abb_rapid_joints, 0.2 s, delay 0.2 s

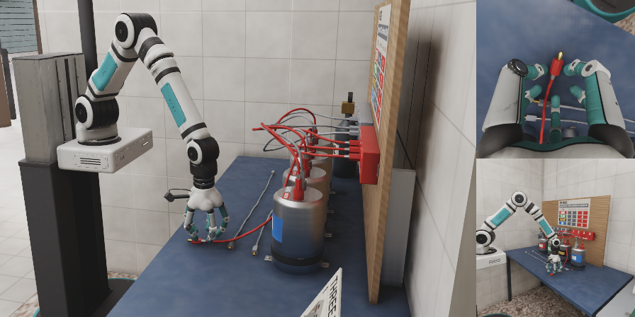R joints 28 36 109 4 37 -87, 505 -226 37, -1 5 -100, 56 83 4, 54, tips 0 -35 147, 33 -10 147, 21 28 147, -21 28 147, -33 -11 147. Torso joints 605. Base. Camera 868 -1380 635, -21 93 -29, 97 23 0
MoveAbsJ [28.1,35.9,108.6,3.8,37.3,-86.9], vmax, fine, tool0;
g_MoveTo 53.9;
Set_thumb [0.0,-34.9,146.6];
Set_index [33.1,-10.4,146.6];
Set_middle [20.6,28.0,146.6];
Set_ring [-20.9,28.2,146.8];
Set_little [-32.8,-11.0,146.5];
Set_torso [605.0];
Set_base [0.0,0.0,0.0];

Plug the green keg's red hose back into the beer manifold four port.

MoveAbsJ [28.1,38.6,108.3,4.0,34.9,-86.7], vmax, fine, tool0;
g_MoveTo 41.3;
Set_thumb [0.0,-28.0,146.6];
Set_index [26.5,-8.3,146.6];
Set_middle [16.8,23.0,146.6];
Set_ring [-16.4,21.7,146.9];
Set_little [-26.9,-9.3,146.5];
Set_base [0.1,0.0,0.0];
